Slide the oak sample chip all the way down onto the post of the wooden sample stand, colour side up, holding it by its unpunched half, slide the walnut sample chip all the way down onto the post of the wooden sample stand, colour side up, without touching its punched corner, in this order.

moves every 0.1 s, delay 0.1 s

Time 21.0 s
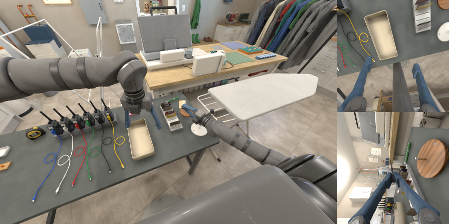C546 R524636394442509581523597506000e620617283 L472606328500600500600500494124e395536295

R509510503488519508500e491510500
R508511503488519508500e487513500
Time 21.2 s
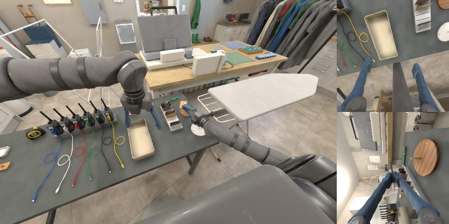C546 R526637395451512586519598497000e619618283 L472606328500600500600500494124e395536295

R507512503488518508500e485515500
R506514502489517507500
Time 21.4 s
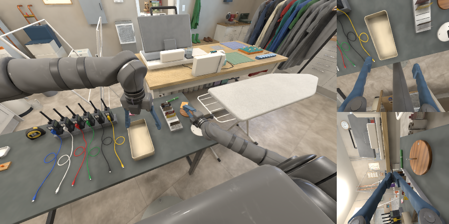C546 R527639395460516590513598488000e617620282 L472606328500600500600500494124e395536295

R504518501492512505500
R502521501495508503500
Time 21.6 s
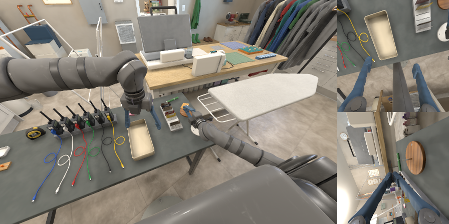C546 R528642396467520592508598482000e614623282 L472606328500600500600500494124e395536295

R501519500
R501513500
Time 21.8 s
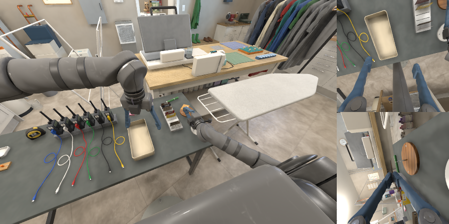C546 R528645396469521593507598480000e612625281 L472606328500600500600500494124e395536295

hold
hold
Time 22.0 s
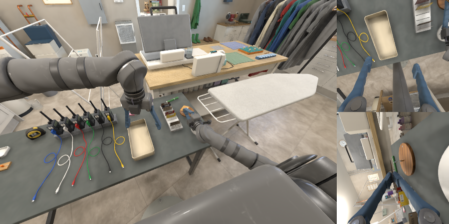C546 R528647396470521593507598480000e611626280 L472606328500600500600500494124e395536295

R500501500
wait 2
R498502501
